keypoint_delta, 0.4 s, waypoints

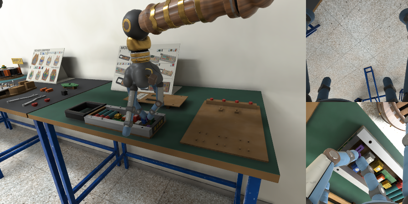R -34 250 541, 4 100 -1, -89 4 46, 0, tips 0 -9 178, 124 0 174, 0 10 179, -116 0 177. L -1097 90 809, 0 100 0, 91 0 -42, 195, tips 0 110 179, 110 0 179, 0 -110 179, -110 0 179. Base. Camera 306, -2 35 93, 100 6 0

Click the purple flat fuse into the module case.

R496502499500499500499499499t500519488i506500496m500471480r500500500 L501499500 B500500500
